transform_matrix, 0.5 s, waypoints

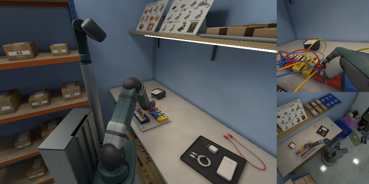R 212 677 59, -35 64 -68, 85 52 5, 0, tips 17 37 123, 16 58 125, 7 45 62. Base. Camera 219 -406 742, -8 89 -45, 100 7 -3
matrix: -0.394 0.850 -0.350 0.212 0.562 0.524 0.640 0.677 0.727 0.055 -0.684 0.059; gripper: 0.000; thumb: 0.017 0.037 0.123; index: 0.016 0.058 0.125; middle: 0.007 0.045 0.062
base: 0.000 0.000 0.000

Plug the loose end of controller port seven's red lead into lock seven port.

matrix: -0.393 0.850 -0.350 0.211 0.569 0.524 0.634 0.676 0.722 0.050 -0.690 0.052; thumb: 0.018 0.062 0.112; index: 0.021 0.032 0.112
base: 0.000 0.000 0.001
